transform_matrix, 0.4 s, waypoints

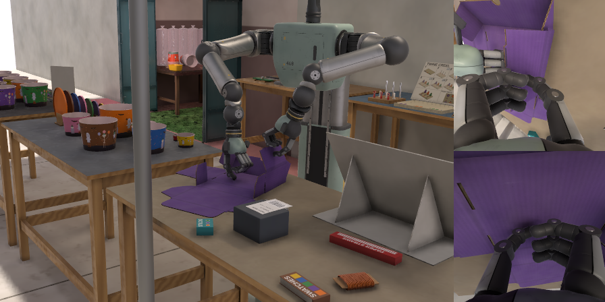R 581 -17 18, 13 12 -98, -7 99 11, 0, tips 0 1 143, 23 11 108, 0 12 108, -23 11 108. L 551 145 131, 3 -41 -91, -7 91 -41, 0, tips 0 -1 144, 23 -11 108, 0 -11 108, -23 -11 108. Base. Camera 2153 1113 625, -78 -58 -25, -60 80 1
right matrix: -0.989 -0.072 0.132 0.581 -0.057 0.991 0.119 -0.017 -0.140 0.111 -0.984 0.018; gripper: 0.000; thumb: 0.000 0.001 0.143; index: 0.023 0.011 0.108; middle: 0.000 0.012 0.108; ring: -0.023 0.011 0.108
left matrix: -0.997 -0.066 0.033 0.551 -0.074 0.908 -0.412 0.145 -0.002 -0.414 -0.910 0.131; gripper: 0.000; thumb: 0.000 -0.001 0.144; index: 0.023 -0.011 0.108; middle: 0.000 -0.011 0.108; ring: -0.023 -0.011 0.108
base: 0.000 0.000 0.000

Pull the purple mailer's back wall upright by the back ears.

right matrix: -0.989 -0.071 0.128 0.580 -0.057 0.993 0.106 -0.020 -0.135 0.098 -0.986 0.005; gripper: 0.014; thumb: 0.000 -0.021 0.152
left matrix: -0.997 -0.066 0.036 0.546 -0.075 0.870 -0.487 0.235 0.001 -0.488 -0.873 0.127; thumb: 0.000 0.000 0.145; middle: 0.000 -0.012 0.108
